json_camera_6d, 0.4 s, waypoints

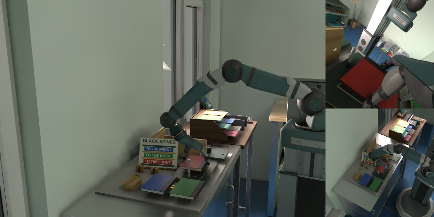R 152 247 1587, 9 94 32, 92 5 -38, 96, tips 15 -13 122, 22 103 125, 4 102 126. Base. Camera 667, -2 -97 -22
{"arm": {"position": [0.152, 0.247, 1.587], "rotation": [0.378, -0.331, 0.865, 0.922, 0.047, -0.385], "gripper": 0.096, "thumb": [0.015, -0.013, 0.122], "index": [0.022, 0.103, 0.125], "middle": [0.004, 0.102, 0.126]}, "base": [0.000, 0.000, 0.000]}

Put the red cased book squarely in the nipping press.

{"arm": {"position": [0.153, 0.271, 1.593], "rotation": [0.376, -0.333, 0.865, 0.923, 0.050, -0.382], "gripper": 0.086, "thumb": [0.015, 0.017, 0.127], "index": [0.020, 0.083, 0.128], "middle": [0.004, 0.089, 0.126]}, "base": [0.000, 0.000, 0.001]}
